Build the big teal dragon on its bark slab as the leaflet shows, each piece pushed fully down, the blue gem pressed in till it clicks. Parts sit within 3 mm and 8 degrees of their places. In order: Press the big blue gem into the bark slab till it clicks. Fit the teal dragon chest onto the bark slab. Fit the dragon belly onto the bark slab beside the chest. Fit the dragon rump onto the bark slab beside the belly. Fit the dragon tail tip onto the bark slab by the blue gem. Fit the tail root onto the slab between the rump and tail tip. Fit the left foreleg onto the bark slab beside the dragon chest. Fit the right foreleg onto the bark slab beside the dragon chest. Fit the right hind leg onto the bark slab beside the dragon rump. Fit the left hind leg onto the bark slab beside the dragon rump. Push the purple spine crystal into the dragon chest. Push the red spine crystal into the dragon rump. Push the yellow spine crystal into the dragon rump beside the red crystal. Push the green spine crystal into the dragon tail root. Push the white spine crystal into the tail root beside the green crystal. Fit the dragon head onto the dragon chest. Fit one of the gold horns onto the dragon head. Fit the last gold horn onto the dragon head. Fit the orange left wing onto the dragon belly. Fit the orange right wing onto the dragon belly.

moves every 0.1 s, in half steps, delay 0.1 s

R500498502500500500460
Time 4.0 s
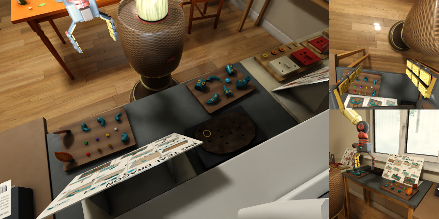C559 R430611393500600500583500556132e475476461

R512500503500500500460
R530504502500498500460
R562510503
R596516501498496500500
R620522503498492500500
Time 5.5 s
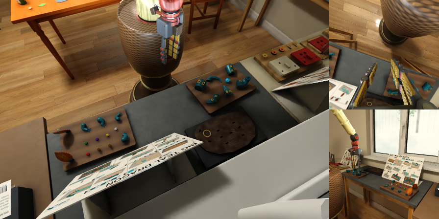C559 R509629393498600500567502575037e488479455

R634526501500482494500
R634526500500484494500
R632526501500486494500
R632528501502488496500
R632528501502490496500
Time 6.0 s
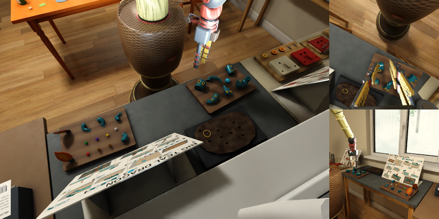C559 R543636393498600500556501583037e504485444

R632528499500490496500
R630530499500492496500
R618532499500494496500
R598534499
R566530500
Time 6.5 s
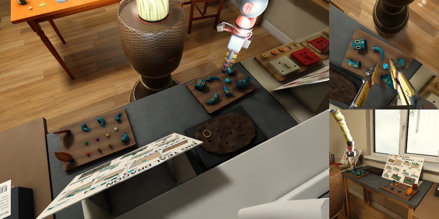C559 R572644392498600500551501586037e521492437

R536526500
R514516499
hold
hold
hold
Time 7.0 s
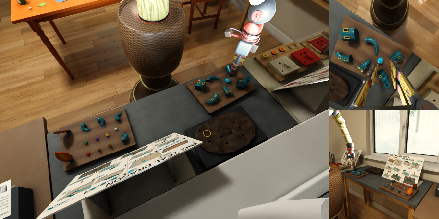C559 R579649392499600500551501586037e529497434

hold
hold
R496496500
R494494500
hold
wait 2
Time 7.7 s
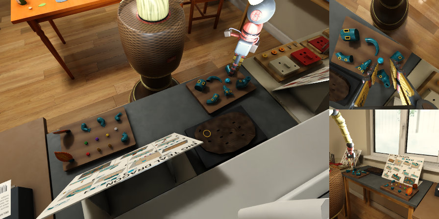C559 R579648392500600500551501586037e528497434

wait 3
R494502494
R487508487
R485522485
R489534487
R494542492
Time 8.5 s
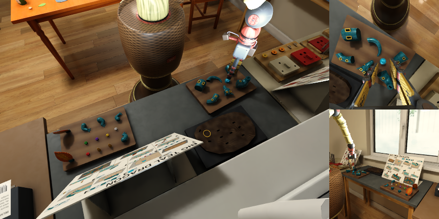C559 R577653390499600500551500586037e529500431

R498540498
R498528500
R496518502
R496506500500500498500
hold
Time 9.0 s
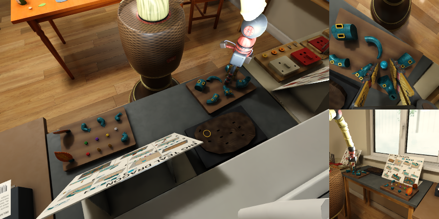C559 R576661389500600500551500586037e532504428

hold
R498496502500500500478
R498498502
R498498500
hold
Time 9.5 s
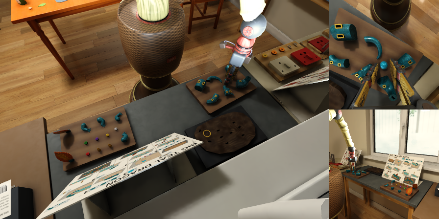C559 R577661389500600500551500586037e532504428

hold
hold
hold
hold
hold
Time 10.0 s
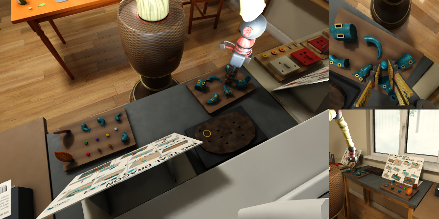C559 R577661389500600500551500586023e532504428

hold
hold
R498490500500500500490
R498484500
R498478500
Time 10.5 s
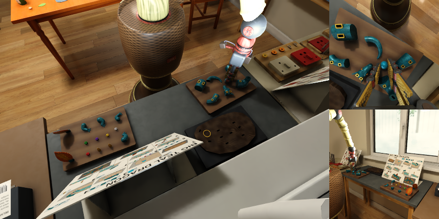C559 R577660389500600500551500586022e532504428

R496478502
R498484502
hold
hold
hold
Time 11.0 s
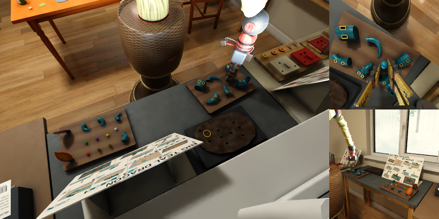C559 R577657389500600500551500586022e531502429

hold
R496496500
hold
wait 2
R493482490
R487466477
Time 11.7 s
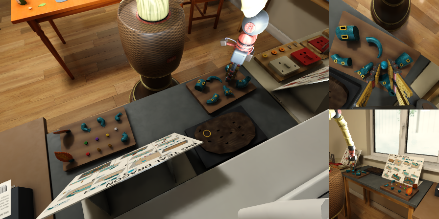C559 R576657389500600500551500586022e531502429

R471458442
R453462410
R441474385500504500500
R437482377
R435488377498506502500
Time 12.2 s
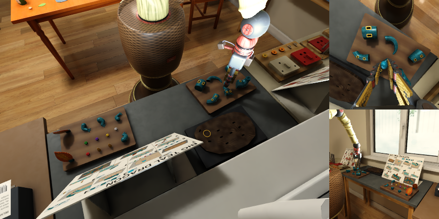C559 R568649373501600501552499586022e524500423

R437488377498506502500
R437488377498508502500
R437490375498506500500
R435494377498506500500
R437500381
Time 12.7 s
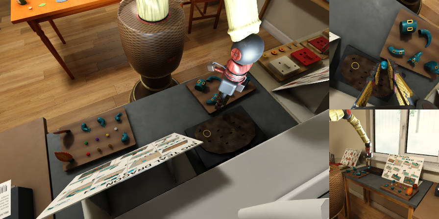C559 R551647338500600501557499582022e515507404

R448512399
R459524420
R476530457
R491526482
R500514500
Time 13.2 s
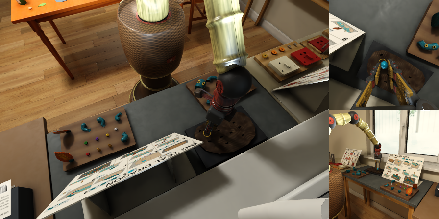C559 R541651318500600501558499582022e512515394

R502502504498502500500
hold
hold
hold
hold
hold
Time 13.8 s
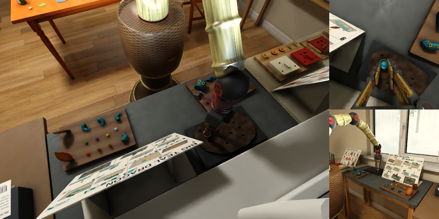C559 R541653318500600500558500581022e512516393

R502496502
hold
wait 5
R498498502
R496498502498500500500
R494502502
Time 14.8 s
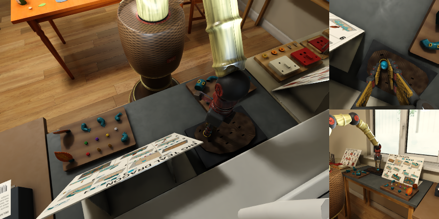C559 R541654318500600500558500581022e512516393

R496504502
R498506502
R500508502
R498508502
R498508502
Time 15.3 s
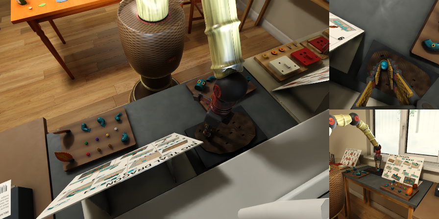C559 R541656318500600500558500581022e512517393

R498506502
R500508502
R500508504
R500512504
R500516504
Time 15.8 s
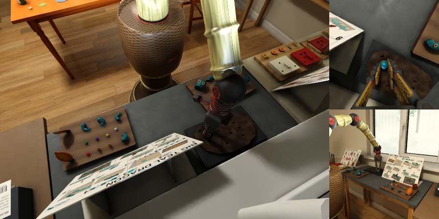C559 R541657317500600499558501581022e513518392

R498520504
R498524504
R498528504
R498532504
R500498500
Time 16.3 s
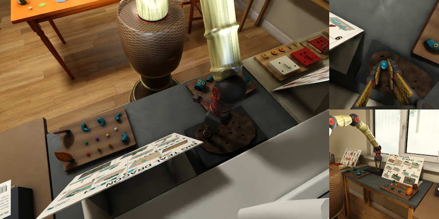C559 R541657317500600499558500581022e513519391

R500498502
hold
hold
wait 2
R498496502
hold
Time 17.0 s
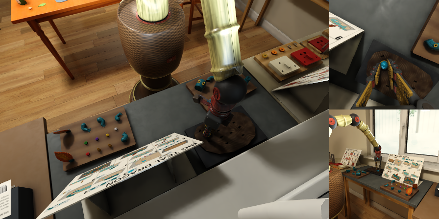C559 R541657317500600500558500581022e513519392

R500496502500500500500
hold
R500496502500500500512
R498498504
R498500504498500500500
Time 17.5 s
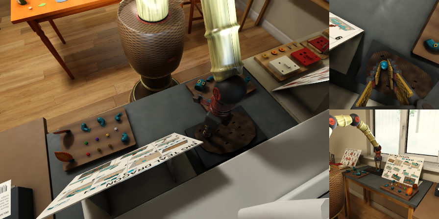C559 R541657317500600500558500581022e513519392

hold
hold
hold
hold
R500484502
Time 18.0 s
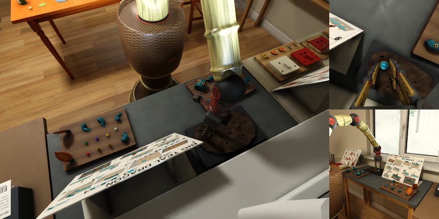C559 R540658318500600499558501581034e513518392

R500468504500500500516
R517450523500498500500
R541444554500496500500
R565450581500490500500
R575466596500482500500
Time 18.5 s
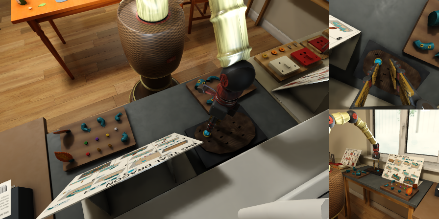C559 R546649324500600499557501582038e513512397

R580480602502472500500
R582486600502464500500
R582486600502458500500
R580488602502454500500
R580486602502454500500
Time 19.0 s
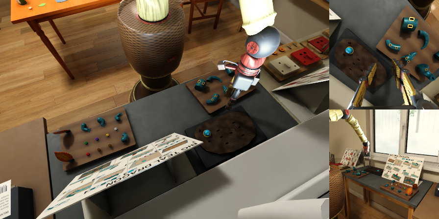C559 R566644349500600499531501595050e522504412

R580486602504456498500
R580488600504464498500
R578494598502472498500
R569502586502482500500
R554512571502490500500
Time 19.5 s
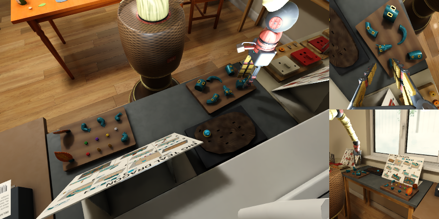C559 R589642376500600499499501600050e532500427

R535522546
R517522523
R504514508
hold
hold
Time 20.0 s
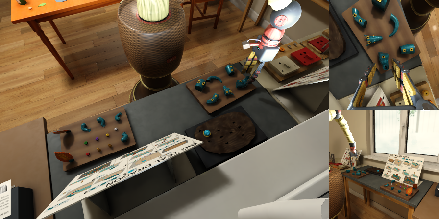C559 R594647383499600500498500600050e536502429

hold
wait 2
R496498500
R494498498
hold
hold
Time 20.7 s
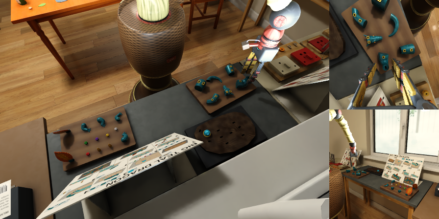C559 R593647382500600500497500600050e536503428

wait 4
R500512502
R500528502
R498544502
R500548500
R498542500
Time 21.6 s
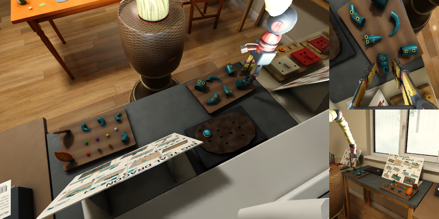C559 R594653383499600500498500600050e539506427

R498526500
R496510500
hold
hold
R498496500500500498477
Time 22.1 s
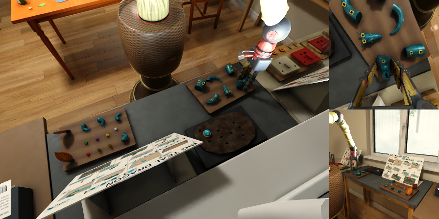C559 R594660382500600500498500600050e541510425

hold
hold
hold
hold
hold
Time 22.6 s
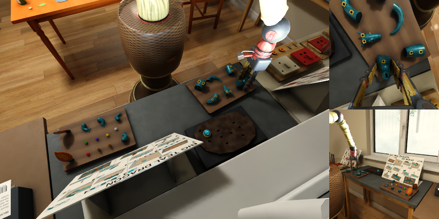C559 R594660382500600500498500600046e541510425

hold
hold
hold
hold
R498496502500498500490
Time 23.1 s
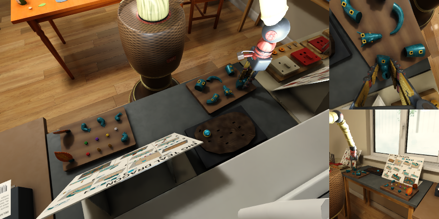C559 R594660382500600500498500600035e541510425

R498492502
R498486500500500500500
R498476500
R498472500
hold
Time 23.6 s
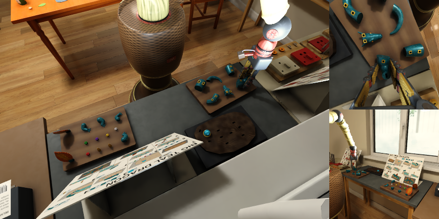C559 R594658382500600500497500600035e540508425

R498490500
hold
R498494500
hold
R496490496
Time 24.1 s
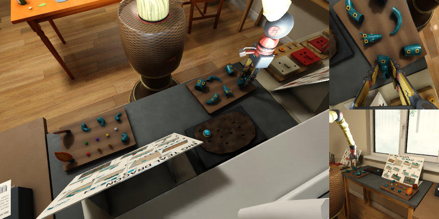C559 R594656382500600500497500600035e540507426

R493480486
R488472459500496500500
R478468425500490500500
R468472400500478500500
R464478386498462500500
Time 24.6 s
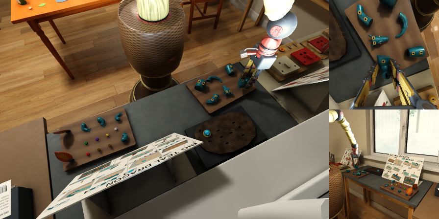C559 R592651375500600500494500600035e537506423

R463484380498448502500
R465486380498440502500
R465488382498444500500
R465492384496454498500
R468498396496468498500
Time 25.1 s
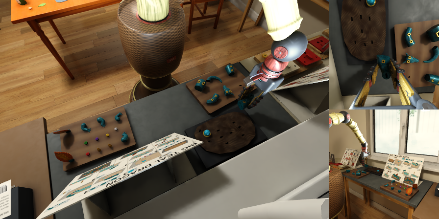C559 R583648345500600501453499588035e533512408

R473508413498484500500
R481516443498494500500
R490520470
R496514494
hold
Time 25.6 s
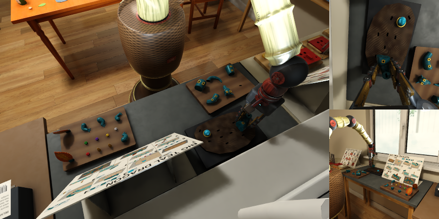C559 R578651325500600500440500580035e531520398

R500496502
hold
hold
hold
hold
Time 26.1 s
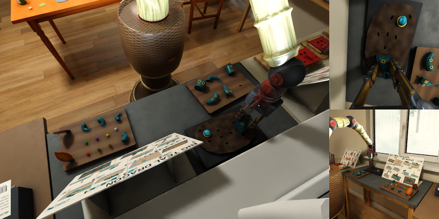C559 R578652325500600499441501580035e531520398

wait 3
R498498502
R496500504502502500500
R496504504
R498506500
R498506500
